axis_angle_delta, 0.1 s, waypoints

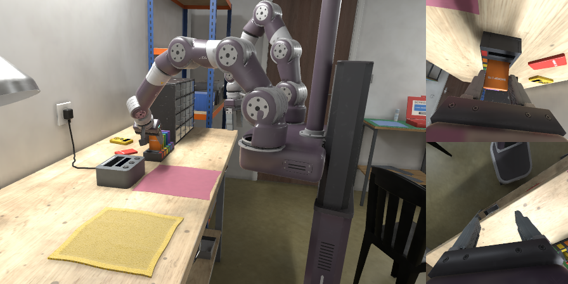R 300 -252 281, -9 1 -100, 13 99 0, 76. L 561 -2 237, 19 -68 -70, 97 25 1, 51. Base. Camera -132 966 562, 39 -88 -27, -91 -41 4

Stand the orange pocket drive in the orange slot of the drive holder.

right position: 0.0 -0.1 0.0; rotation: 0.42 -0.46 -0.78 0.8
left position: 0.0 0.1 -0.8; rotation: 0.66 0.30 0.68 0.1; gripper: 4.1
base: 0.0 0.1 0.0
